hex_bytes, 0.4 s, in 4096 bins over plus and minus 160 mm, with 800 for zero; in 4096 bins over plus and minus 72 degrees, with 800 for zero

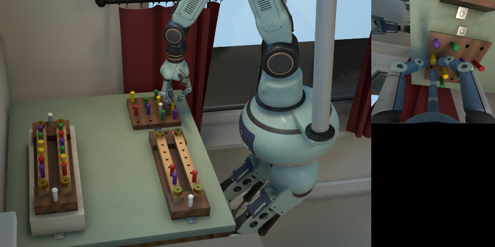R 16 1076 1627, 0 100 0, -99 0 14, 24, tips 0 -21 146, 18 10 147, -17 10 146. Base. Camera 1155, 3 59 81, 100 -5 0

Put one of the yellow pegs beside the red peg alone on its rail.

8038129057F2802800E438008418007D37E48088367E1804800800800
